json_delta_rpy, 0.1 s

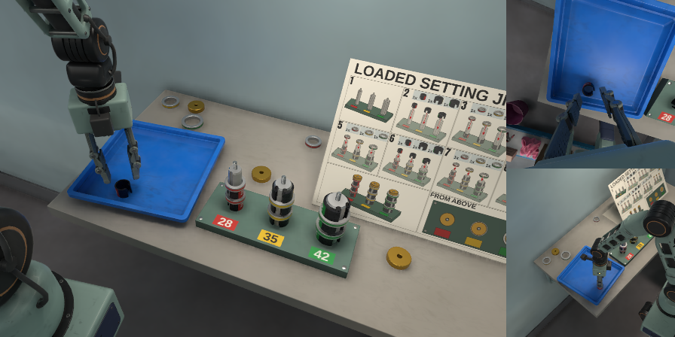R 383 41 73, 0 -1 -100, 44 -90 1, 44. Base. Camera -133 -334 653, 70 14 -70, 22 -98 2

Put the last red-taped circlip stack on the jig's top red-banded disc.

{"arm": {"position": {"x": 0.3, "y": 0.6, "z": -2.2}, "rotation": {"roll": 0.0, "pitch": 0.0, "yaw": 0.1}}}
